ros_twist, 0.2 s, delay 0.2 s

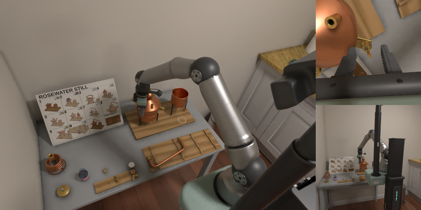R 596 188 204, 0 0 -100, -91 42 0, 42. Base. Camera -132 495 1038, 62 -35 -70, -41 -91 9

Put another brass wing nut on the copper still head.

twist: {linear: {x: -0.206, y: 0.172, z: -0.028}, angular: {x: 0.36, y: -0.01, z: 0.47}}
gripper: {position: 0.052}
cmd_vel: {linear: {x: 0.000, y: 0.000}, angular: {z: 0.00}}
